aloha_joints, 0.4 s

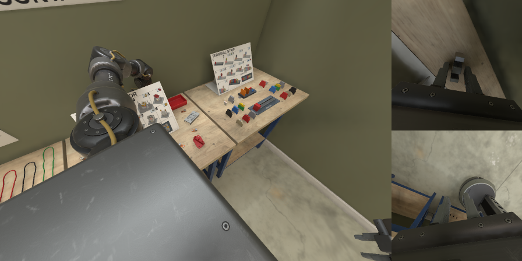R joints 106 38 -118 118 -68 3 -139, 460 -270 150, 0 0 -100, -81 -59 0, 30. L joints 89 82 -128 57 -57 16 23, 287 797 34, -5 6 -100, 75 66 0, 34. Torso joints 823. Base. Head 51 51. Camera 98 59 652, 39 48 -78, 78 -63 0
[1.549, 1.427, -2.230, 0.997, -1.001, 0.277, 0.394, 0.31, 1.851, 0.665, -2.065, 2.063, -1.188, 0.051, -2.417, 0.27, 0.823, 0.000, 0.000, 0.000, 0.890, 0.897]

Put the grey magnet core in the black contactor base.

[1.549, 1.427, -2.229, 0.997, -1.001, 0.276, 0.394, 0.11, 1.851, 0.665, -2.065, 2.063, -1.188, 0.051, -2.418, 0.27, 0.823, 0.000, 0.000, 0.000, 0.889, 0.898]
